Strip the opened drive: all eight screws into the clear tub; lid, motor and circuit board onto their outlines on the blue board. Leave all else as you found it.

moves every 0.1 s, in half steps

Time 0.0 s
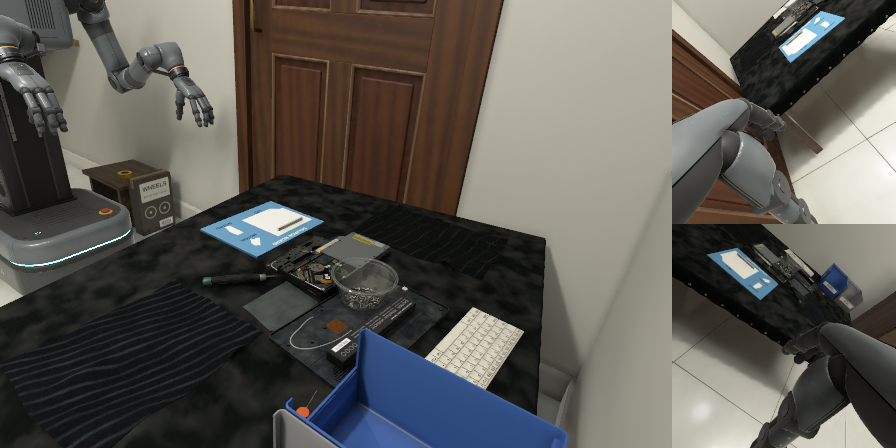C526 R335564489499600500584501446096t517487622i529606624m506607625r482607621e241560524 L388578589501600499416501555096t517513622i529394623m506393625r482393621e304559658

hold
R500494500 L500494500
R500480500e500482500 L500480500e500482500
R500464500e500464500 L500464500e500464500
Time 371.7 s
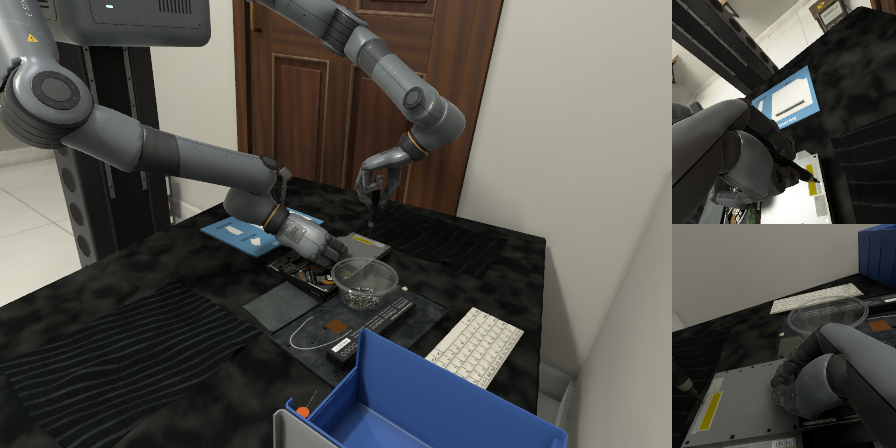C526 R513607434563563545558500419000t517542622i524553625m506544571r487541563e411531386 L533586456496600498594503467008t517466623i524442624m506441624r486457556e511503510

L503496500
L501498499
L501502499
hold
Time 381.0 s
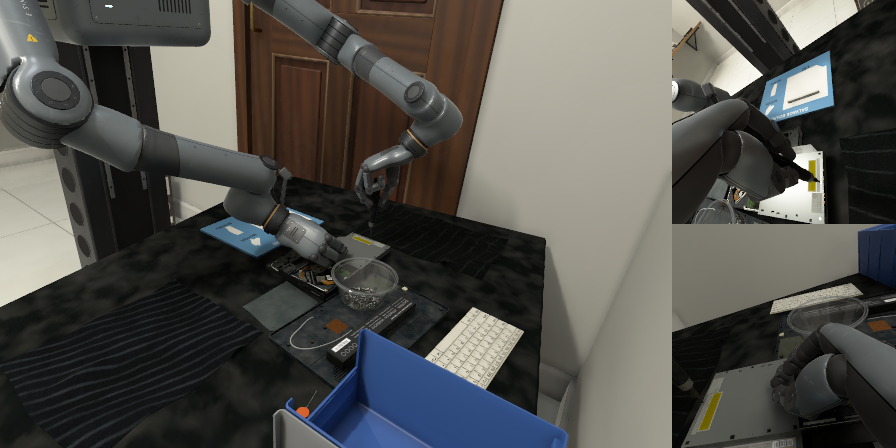C526 R513607434563563545558500419000t517542622i524553625m506544571r487541563e411531386 L532586455499600496599501489008t516466623i524442624m506441624r486457556e507508518

L496502501500394500500
L496502501500394500500
L496502499500392500500
L496502496499392499500e458484588
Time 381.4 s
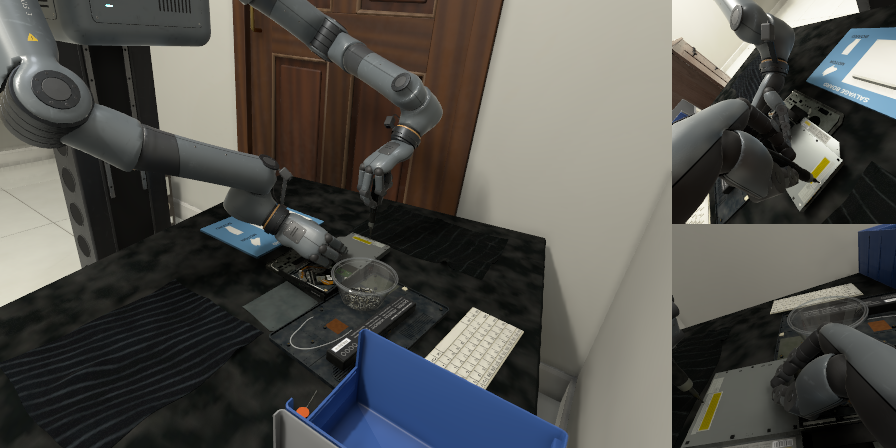C526 R513607434563563545558500419000t517542622i524553625m506544571r487541563e411531386 L531586455502600497571501570008t516466623i524442624m506441624r486457556e499508537

L496502496500396497500
L496502496500402500500e455492563
L499502496499408499500e448514547
L501500499499414499500e438538534
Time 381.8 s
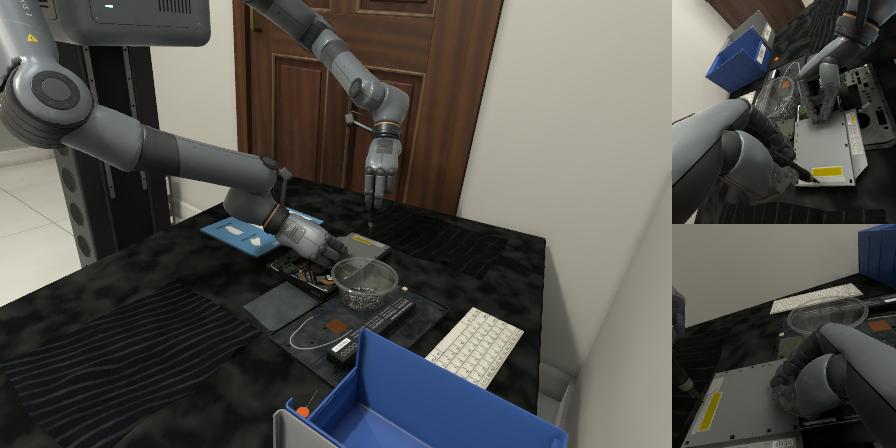C526 R513607434563563545558500419000t517542622i524553625m506544571r487541563e411531386 L531586455504600500513500599008t516466623i524442624m506441624r486457556e490506551

L501502501499414499500
L503502503500410497500e400594497
L501502501500404497500
L499502499500394497500
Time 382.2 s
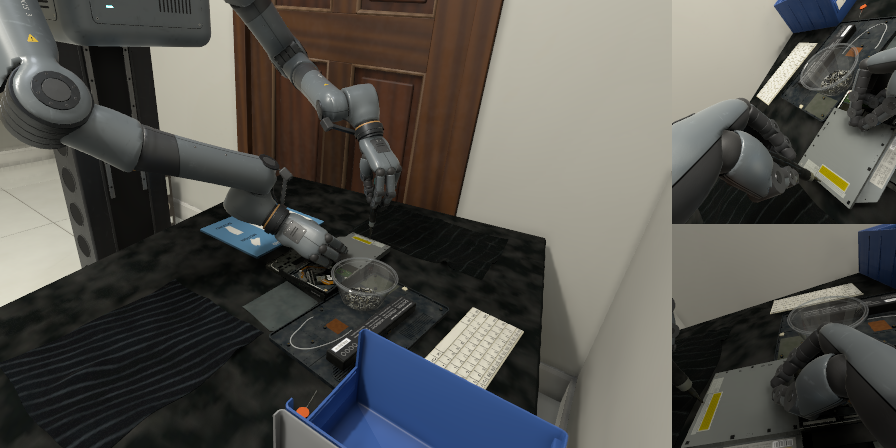C526 R513607434563563545558500419000t517542622i524553625m506544571r487541563e411531386 L531585455503600501442501581008t516466623i524442624m506441624r486457556e470524550

Ri500497499 L500504497503390497500
L501504496503392497500
L500504494503392497500
L499504496504390499500e468542379
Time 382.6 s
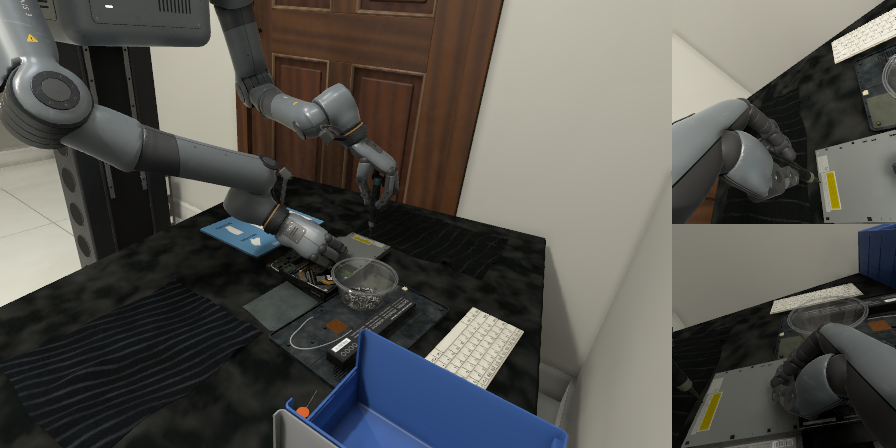C526 R513607434563563545558500419000t517542622i524553625m506544571r487541563e411531386 L532585454502600503401501513008t516466623i524442624m506441624r486457556e453542528

L499506499503390500500e503522391
L499506499503392500500e542506415
L501500499503410500500e549498430
L503494500503438500500
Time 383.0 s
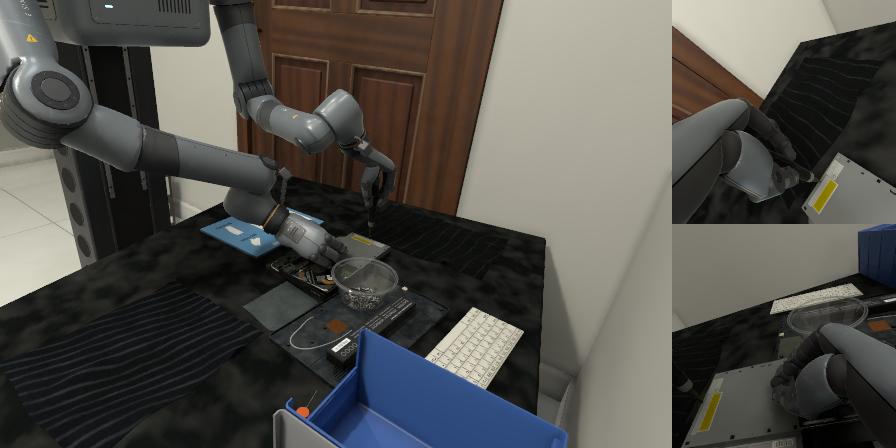C526 R513607434563563545558500419000t517542622i524553625m506544571r487541563e411531386 L532585454499600503419501441008t516466623i524442624m506441624r486457556e458544509

L503492500504496501500
L500494497503564503500
L500496500501602504500
R501502501 L501498499500610506500
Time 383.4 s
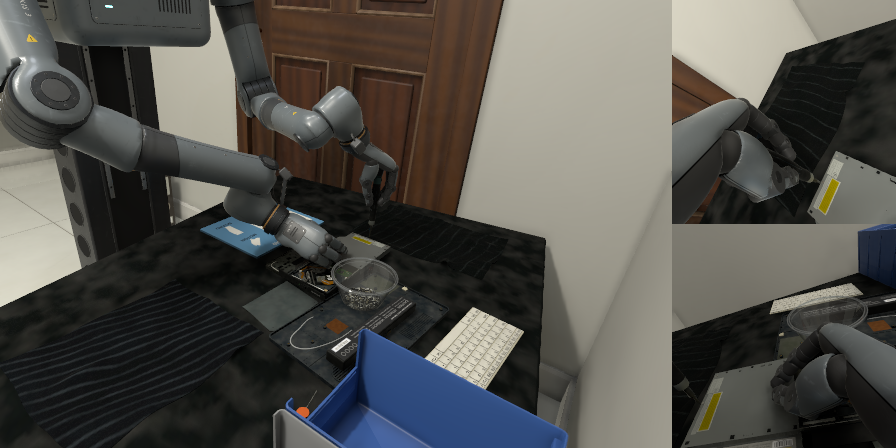C526 R513607434563563545558500419000t517542622i524553625m506544571r487541563e411531386 L532584454499600506405500468008t516466623i524442624m506441624r486457556e458543518

L500498497499612504500
R500502500 L499498496497614506500
R499502499 L499498499496614504500e550434606
L500496500494612503500
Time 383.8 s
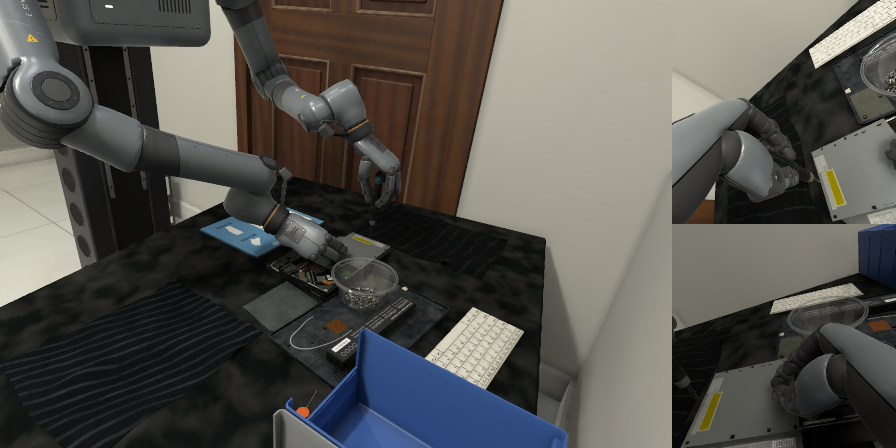C526 R513607434563563545558500419000t517542622i524553625m506544571r487541563e411531386 L532584454500600506409497540008t516466623i524442624m506441624r486457556e465533541

L500498503496606504500
L504496504496598504500
L506496503496594504500
L503496497494592503500
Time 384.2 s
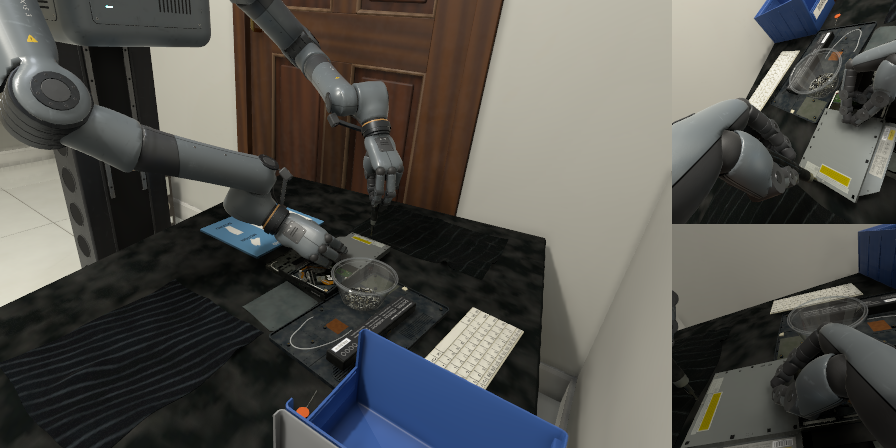C526 R513607434563563545558500419000t517542622i524553625m506544571r487541563e411531385 L532584454502600504471497596008t516466623i524442624m506441624r486457556e484512552

L497496492496590504500
L497496494496592504500
L497496500496594504500
L499498501494598506500
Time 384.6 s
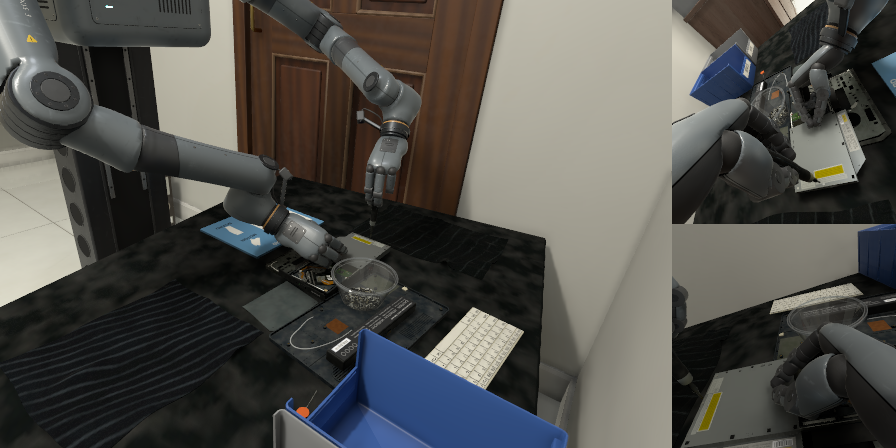C526 R513607434563563545558500419000t517542622i524553625m506544571r487541563e410531385 L532584454502600500538499593008t516466623i524442624m506441624r486457556e497504544

L501500504494606506500
L504500504496612504500
Ri500498499 L504498501496612501500
L501498501496612501500e536492406
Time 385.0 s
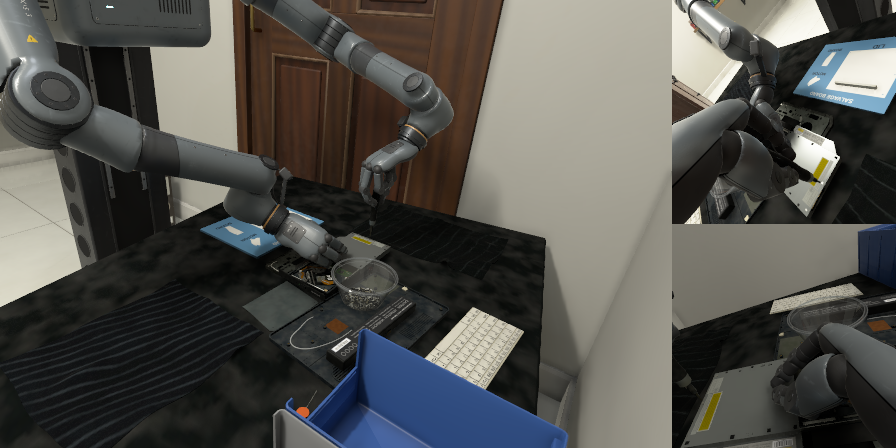C526 R513607434563563545558500419000t517542622i524553625m506544571r487541563e410531385 L532585455499600497593503536008t516466623i524442624m506441624r486457556e505507526

L501500501497612500500
L501500501499590499500
L499502499499560499500t506464482i499518492
L500504500500530497500
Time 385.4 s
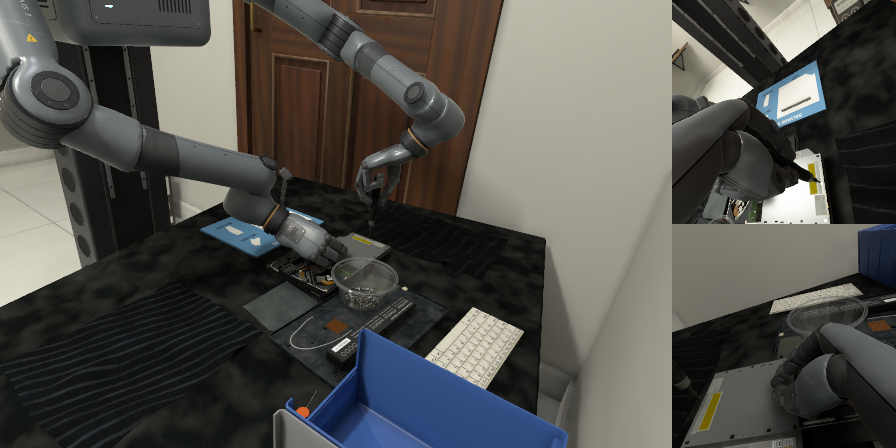C526 R513607434563563545558500419000t517542622i524553625m506544571r487541563e410531386 L532585456497600496596502472008t516466623i524442624m506441624r486457556e509506513

R501502501 L499504501501512499500
hold
L500502500500500500500
R500502500 L501502499
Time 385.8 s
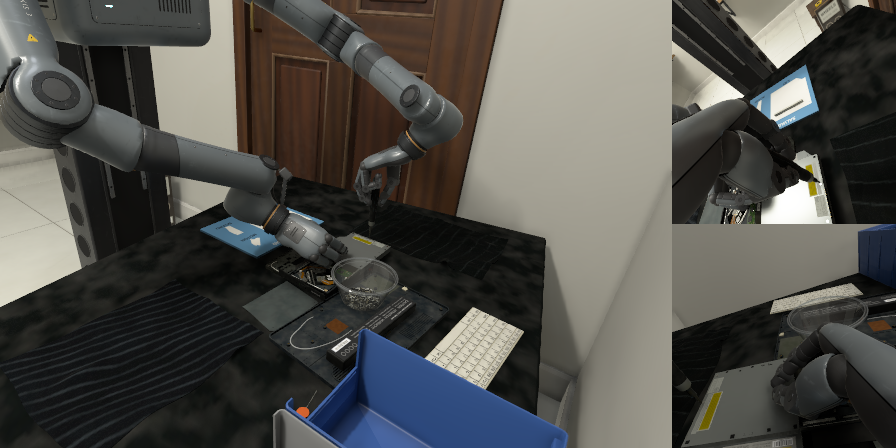C526 R513607434563563545558500419000t517542622i524553625m506544571r487541563e411531386 L532586456497600497594501467008t517466623i524442624m506441624r486457556e509506512

hold
hold
hold
hold
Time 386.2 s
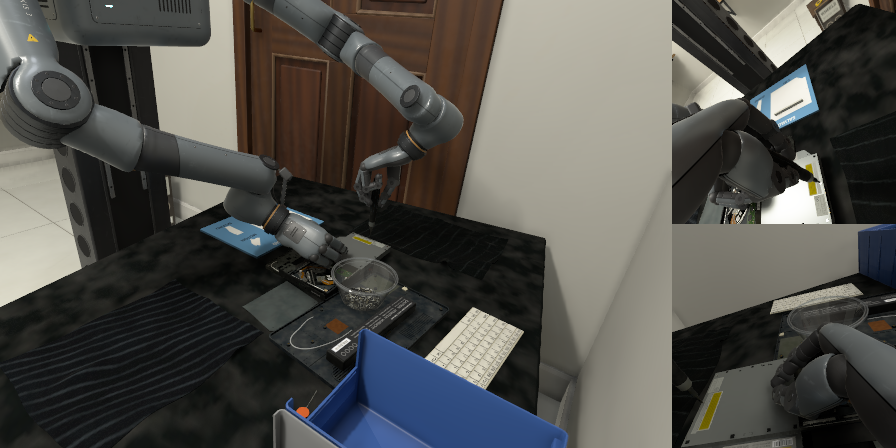C526 R513607434563563545558500419000t517542622i524553625m506544571r487541563e411531386 L533586456497600497594501467008t517466623i524442624m506441624r486457556e509506512

L500498500
L500496497
Rt499501500 L501498499
L500502500
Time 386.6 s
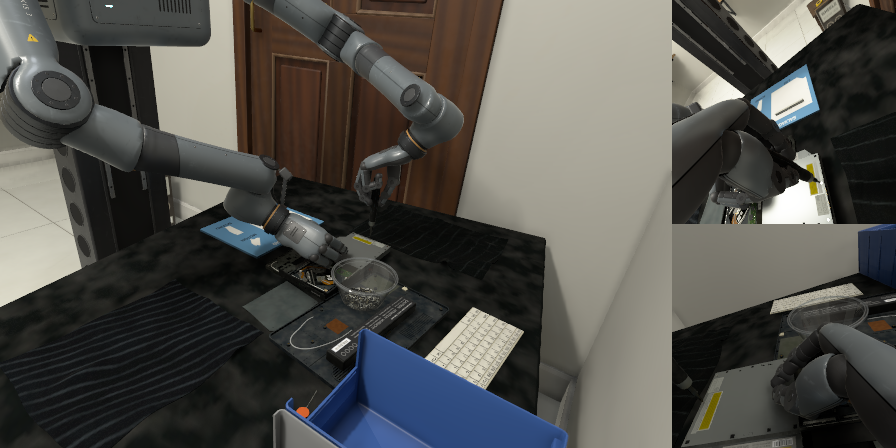C526 R513607434563563545558500419000t517542622i524553625m506544571r487541563e411531386 L533585455497600497594501467008t517466623i524442624m506441624r486457556e509506512

hold
L500502500
hold
hold
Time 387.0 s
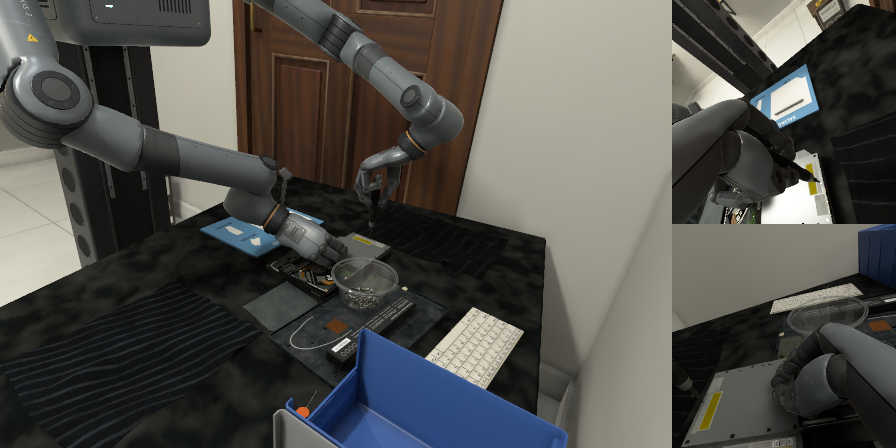C526 R513607434563563545558500419000t517542622i524554625m506544571r487541563e411531386 L533586455497600497594501467008t517466623i524442624m506441624r486457556e509506512

hold
L500498500
L500496500
L501498499
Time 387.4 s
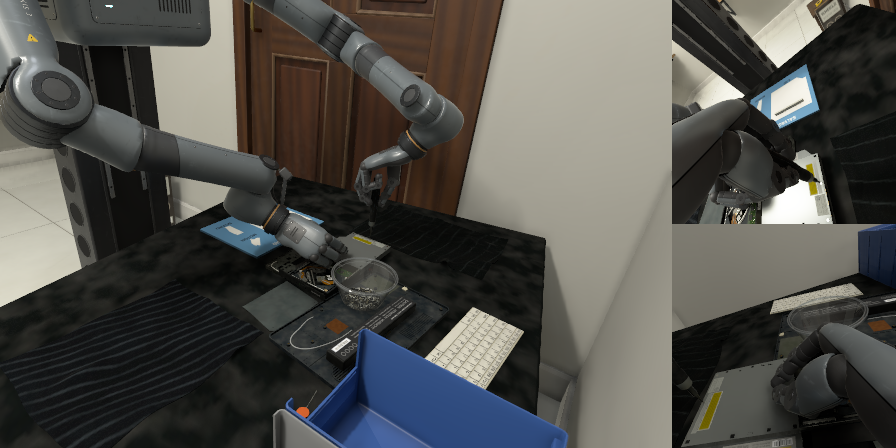C526 R513607434563563545558500419000t517542622i524554625m506544571r487541563e411531386 L533585455497600497594501467008t517466623i524442624m506441624r486457556e509506512

L501502499
hold
hold
hold
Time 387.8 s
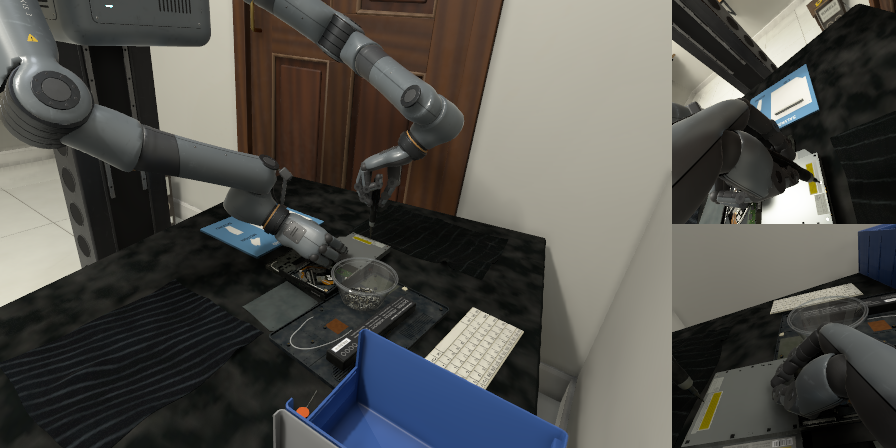C526 R513607434563563545558500419000t517542622i524554625m506544571r487541563e411531386 L533586455497600497594501467008t517466623i524442624m506441624r486457556e509506512

L500498500
hold
hold
L500502500
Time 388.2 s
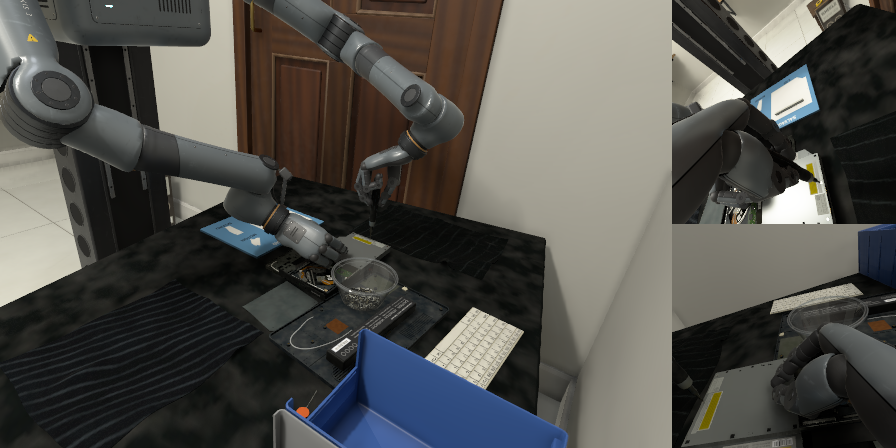C526 R513607434563563545558500419000t517542622i524554625m506544571r487541563e411531386 L533585455497600497594501467008t517466623i524442624m506441624r486457556e509506512

hold
hold
hold
L501498501
L501496501
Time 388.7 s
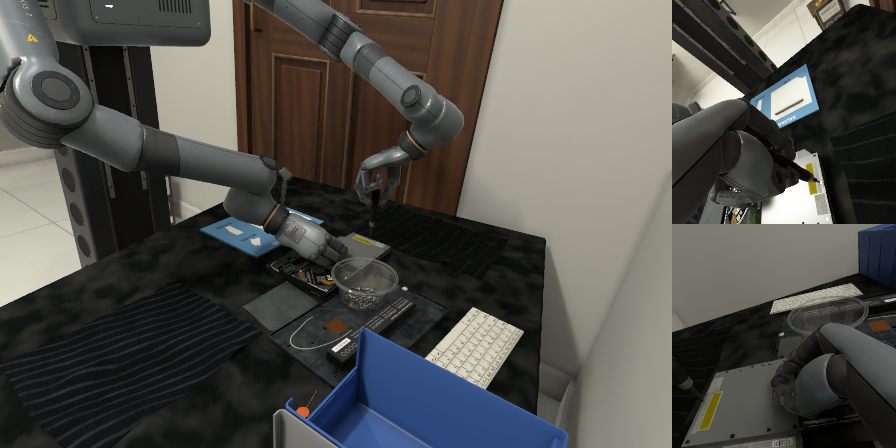C526 R513607434563563545558500419000t517542622i524554625m506544571r487541563e411531386 L533586455497600497594501467008t517466623i524442624m506441624r486457556e509506512

L500498500
L500502500
L500504500
hold
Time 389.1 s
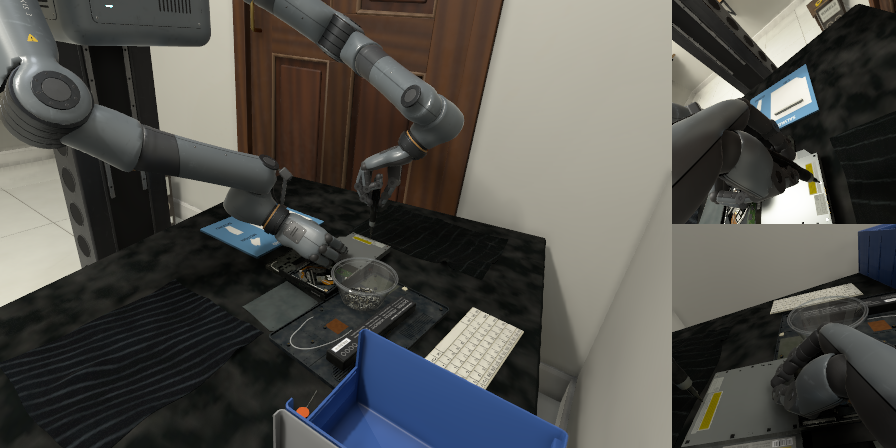C526 R513607434563563545558500419000t517542622i524554625m506544571r487541563e411531386 L533586455497600497594501467008t517466623i524442624m506441624r486457556e509506512

hold
Ri500498500
L500500500500496500500
L499502501500480500500t504464482m500519490
L499504501499460499500e497498528
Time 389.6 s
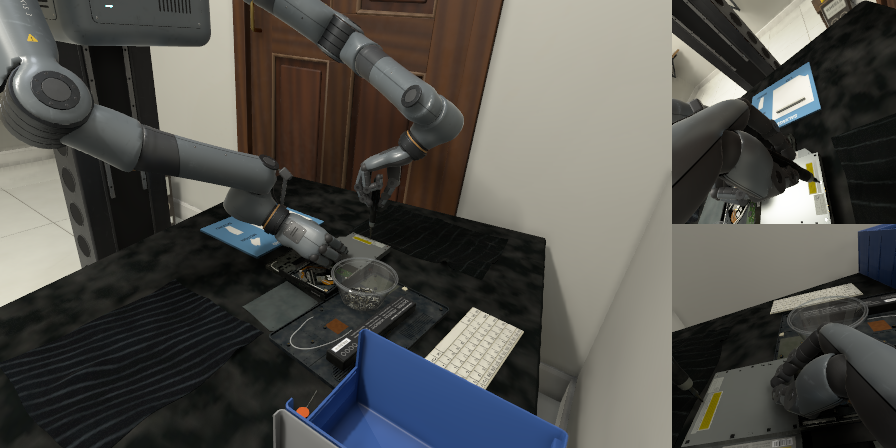C526 R513607434563563545558500419000t517542623i524554626m506544571r487541563e411531386 L533586455498600496596501473008t517466623i524442624m506441624r486457556e508506513

L497502503499430499500
L496502501500404500500
L496502501500394500500
Ri500497499 L497502500500392500500e467490594
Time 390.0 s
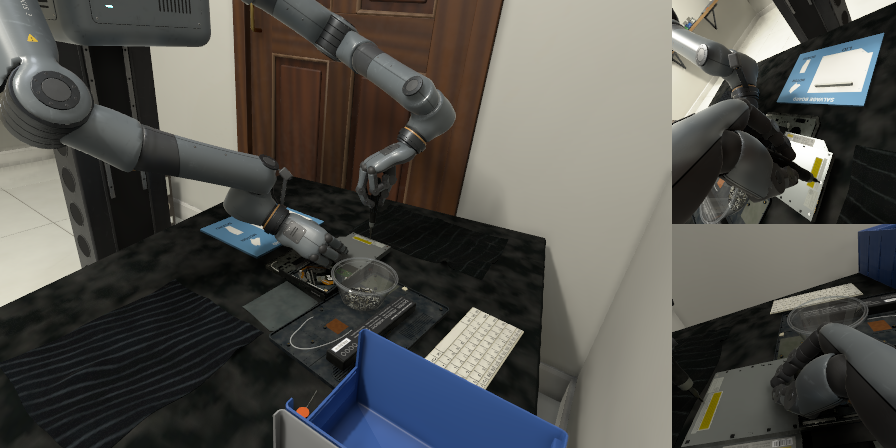C526 R513607434563563545558500419000t517542623i524554626m506544571r487541563e411531386 L532586456501600496593500536008t516466623i524442624m506441624r486457556e505506527

L496502499500390500500
L496502499500392500500
L496502496499396499500
L496502496499406499500
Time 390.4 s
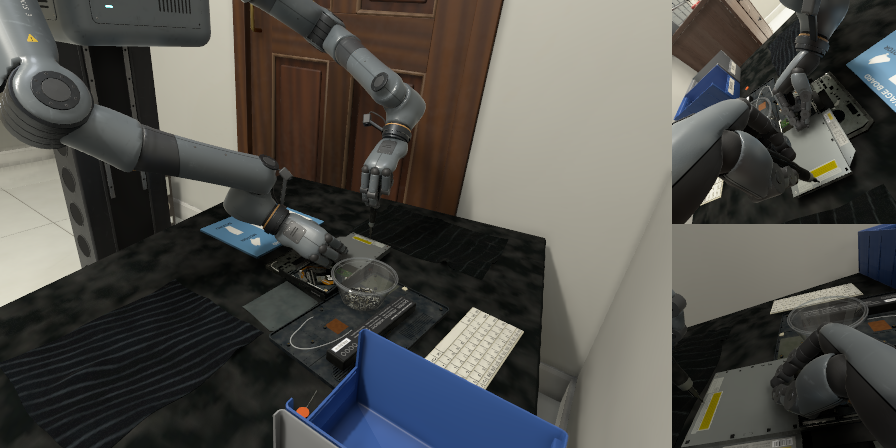C526 R513607434563563545558500419000t517542623i524553625m506544571r487541563e411531386 L531586455504600498538500592008t516466623i524442624m506441624r486457556e497502545

L499502496500414500500e458506546
L501500499499418499500
Ri500498499 L503502500499418499500e427564523
L504502501499416499500
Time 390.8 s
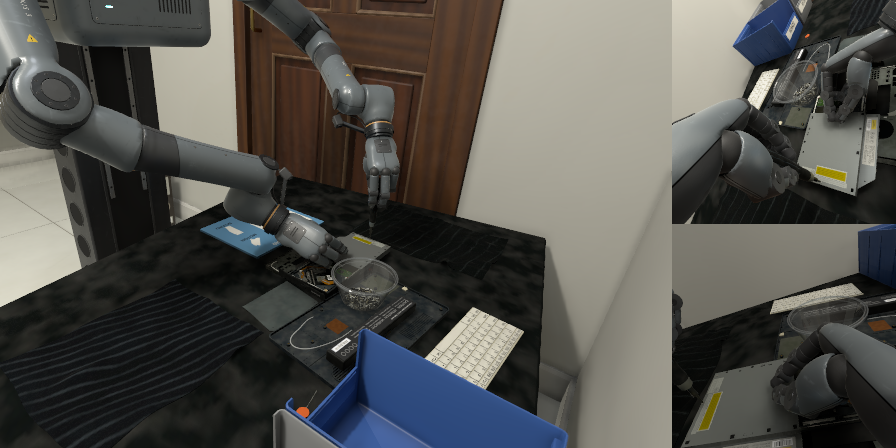C526 R513607434563563545558500419000t517542623i524553625m506544571r487541563e411531386 L531585455504600500477500597008t516466623i524442624m506441624r486457556e486508553

L503502503500406497500
L500502500501396496500
L499502499503390497500
L500504497501390499500
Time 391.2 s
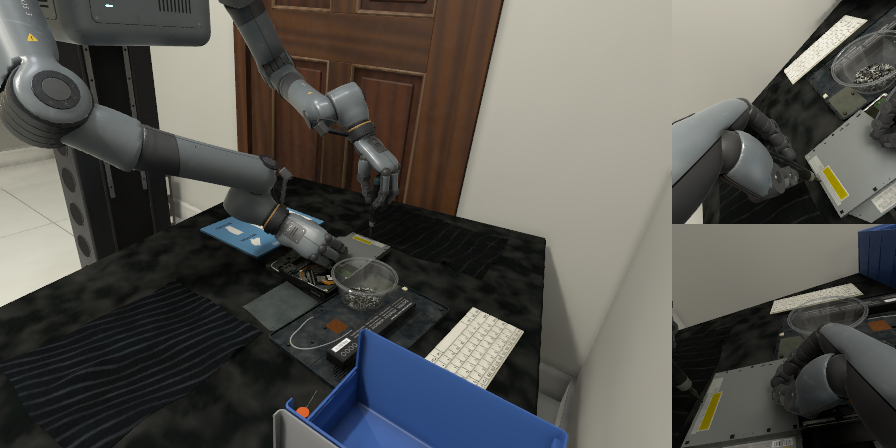C526 R513607434563563545558500419000t517542623i524554625m506544571r487541563e411531386 L532585455503600503417501556008t516466623i524442624m506441624r486457556e464531544

L501504496501388499500
L500504497503390497500
L500504497503390497500e482538379
L499506499503390500500e516518392
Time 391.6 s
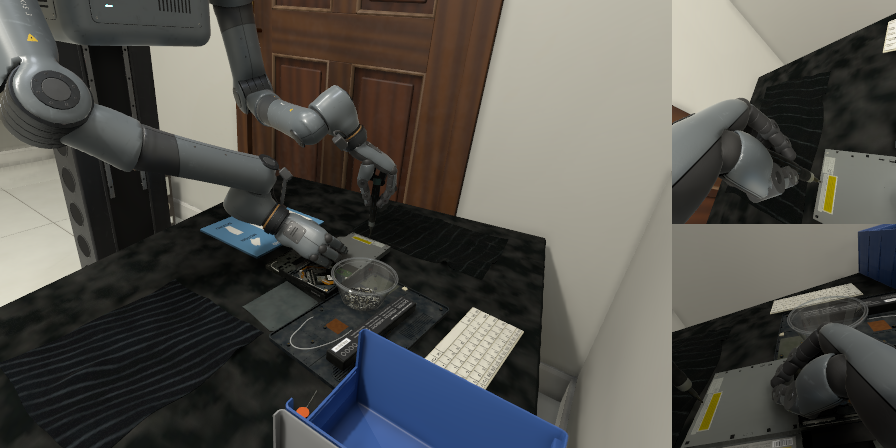C526 R513607434563563545558500419000t517542623i524554625m506544571r487541563e411531386 L532585454500600504403501477008t516466623i524442624m506441624r486457556e454544519

R501502499 L500502500503402500500e535504413
L503494500503428500500
L503492500501484501500
L501494496503552503500
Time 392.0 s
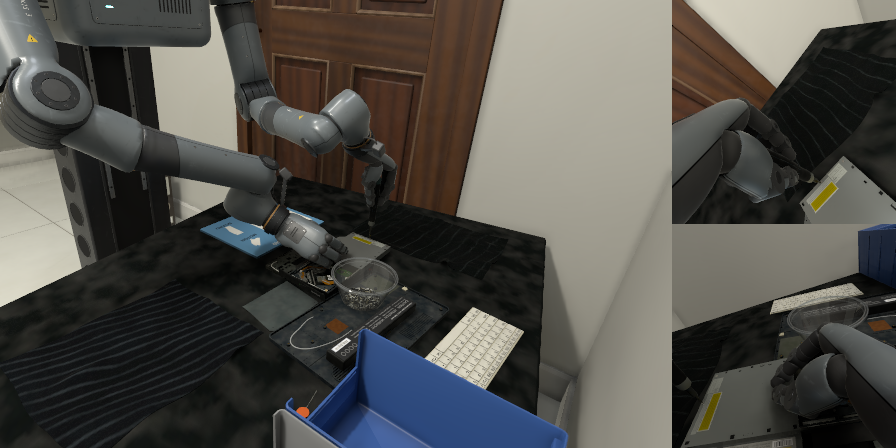C526 R513607434563563545558500419000t517542623i524554625m506544571r487541563e411531386 L532584454497600504424500435008t516466623i524442624m506441624r486457556e459544507

L503496497501596504500
R501502501 L501498499500610506500t506464482m500519489
Ri500497499 L500498497500612506500
R499502499 L499498496497614506500e531454609
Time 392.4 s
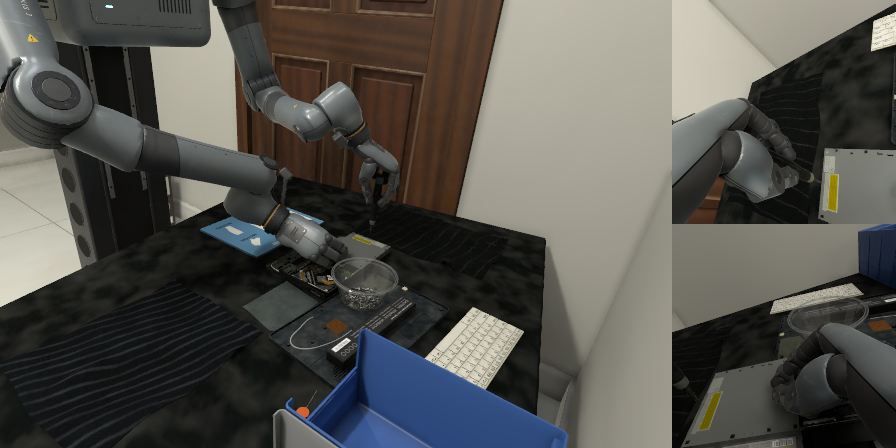C526 R514607434563563545558500419000t517542623i524554625m506544571r487541563e411531386 L533584454498600507400498506008t516466623i524442624m506441624r486457556e460540528

L500498497497614506500
R500502500 L500498503496612504500e562420594
L503496503493608504500
L504496504493600504500
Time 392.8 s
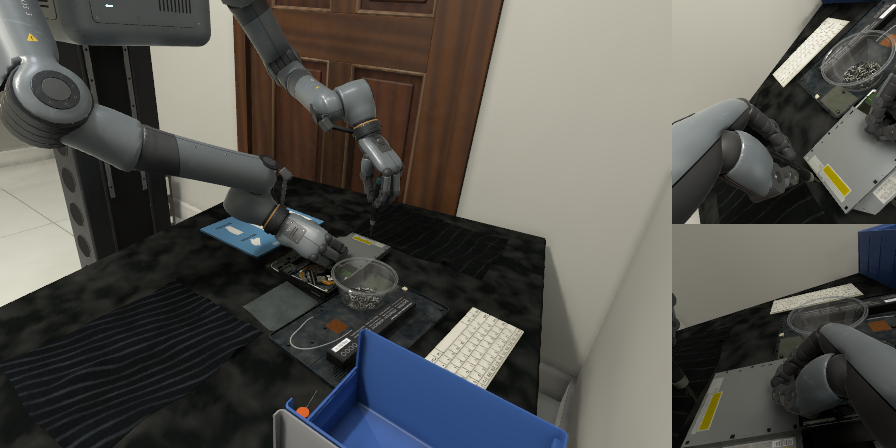C526 R513607434563563545558500419000t517542623i524554625m506544571r487541563e411531386 L532584454501600506437496578008t516466623i524442624m506441624r486457556e473524548

L506496503494596506500
L501494496494592506500
L497494492496592504500
L496498493496592504500e553476460
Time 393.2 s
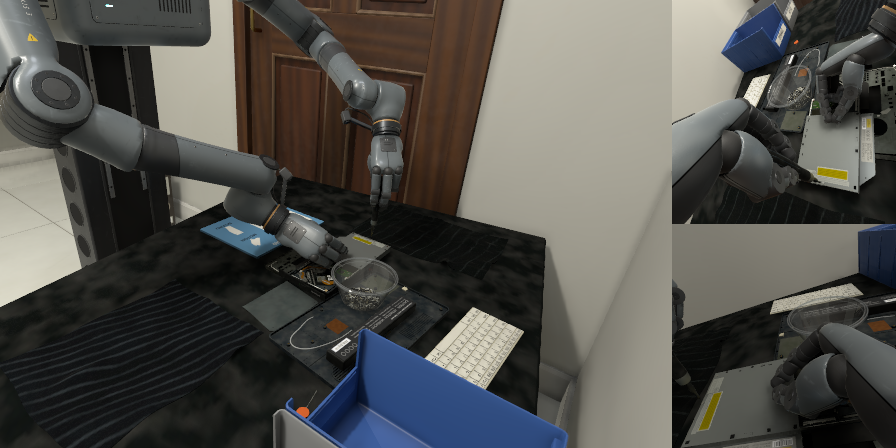C526 R513607434563563545558500419000t517542623i524554625m506544571r487541563e411531386 L532584454501600503503497600008t516466623i524442624m506441624r486457556e492506549

L497498497494596506500
L499498501494600506500
L503498506493606504500
L504500507494610506500
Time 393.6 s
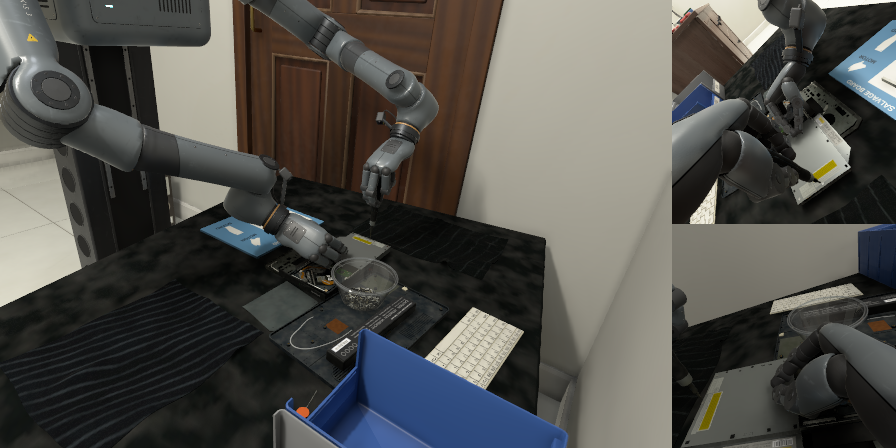C526 R513607434563563545558500419000t517542623i524554625m506544571r487541563e411531386 L532585455500600499570501571008t516466623i524442624m506441624r486457556e500507535

L503498503496612504500
L503498500496614501500e539490406
L501498501496614499500
L501500501496592499500
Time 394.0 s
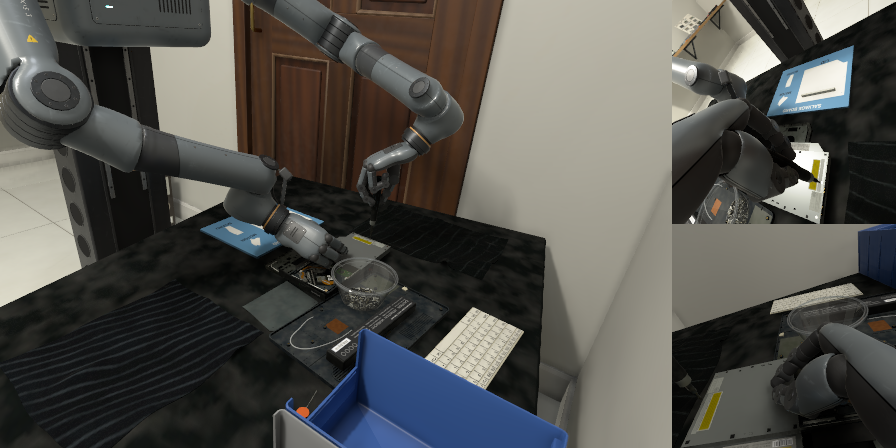C526 R513607434563563545558500419000t517542623i524554625m506544571r487541563e411531386 L533585455498600497600502496008t516466623i524442624m506441624r486457556e508507517

L499502501499560499500
L499504501500530497500
R501502501 L499504501
L500502500500502500500
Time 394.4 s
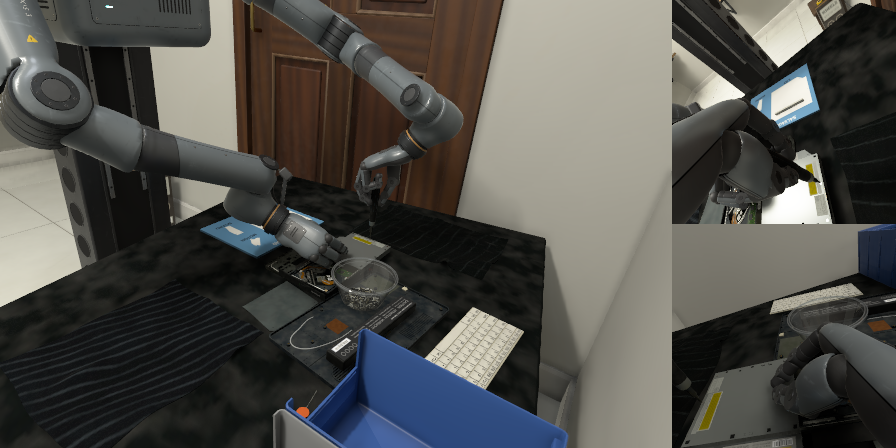C526 R514607434563563545558500419000t517542622i524554625m506544571r487541563e411531386 L533585456498600496595501467008t516466623i524442624m506441624r486457556e508507513

hold
R499502499 L500500497
hold
L500500500
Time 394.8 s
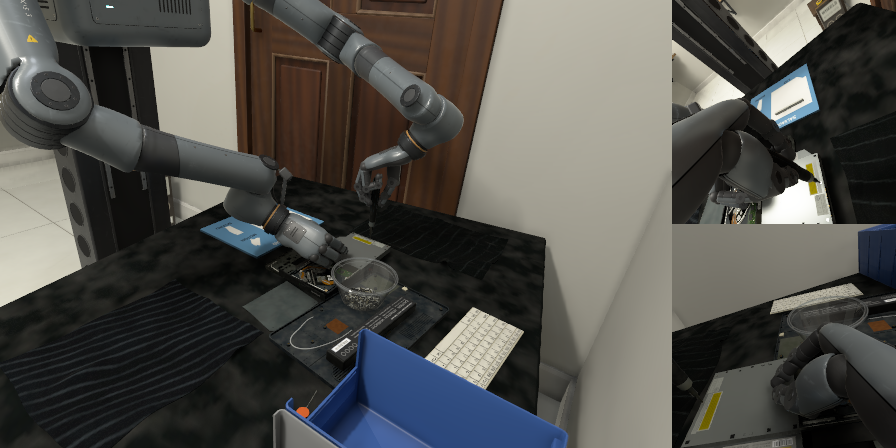C526 R513607434563563545558500419000t517542623i524554625m506544571r487541563e411531385 L533586455497600496594501467008t516466623i524442624m506441624r486457556e508507512

hold
hold
hold
hold
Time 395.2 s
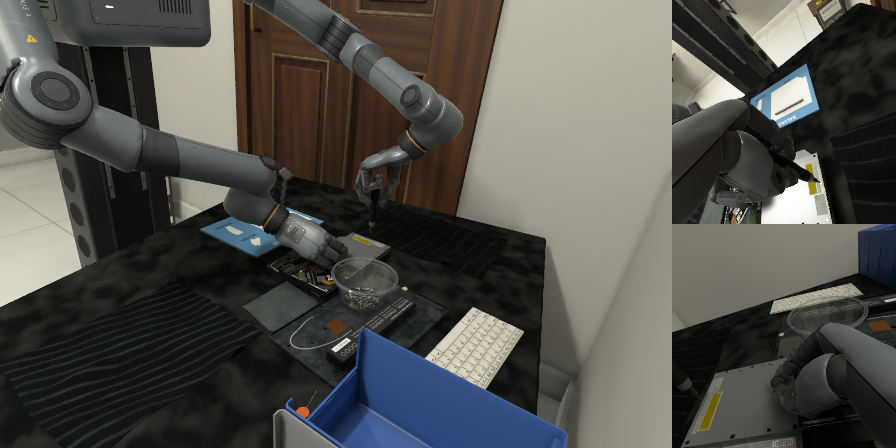C526 R513607434563563545558500419000t517542623i524554625m506544571r487541563e410531385 L533586456497600496595501467008t516466623i524442624m506441624r486457556e508507513

L500502500
L500504500
hold
hold
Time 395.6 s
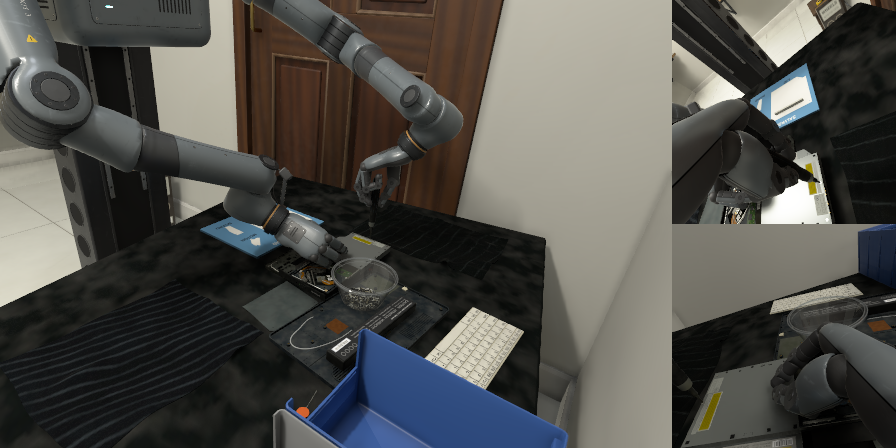C526 R513607434563563545558500419000t517542623i524554625m506544571r487541563e411531385 L533586456497600496595501467008t516466623i524442624m506441624r486457556e508507512

hold
L500502500500482500500
L499502501500458500500
L499502504500428500500e491498552
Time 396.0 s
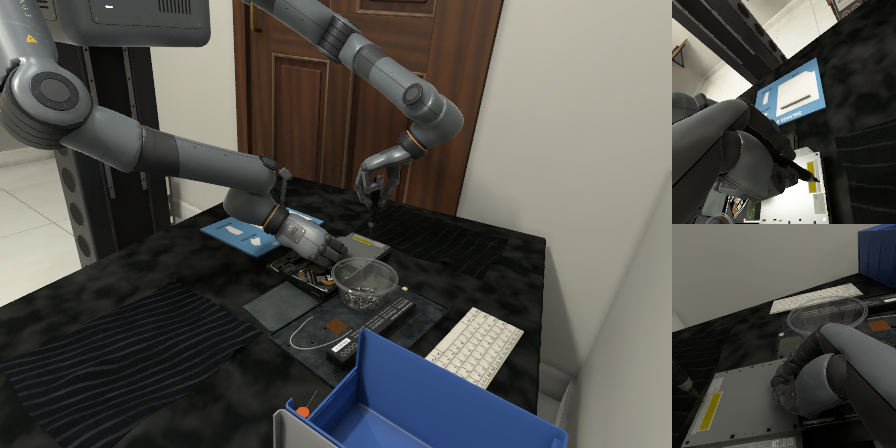C526 R513607434563563545558500419000t517542623i524554625m506544571r487541563e410531385 L532586456498600496598501482008t516466623i524442624m506441624r486457556e508507515

L497502503500406500500
L496502501500394500500
L494502500500390500500
L496502499500390500500
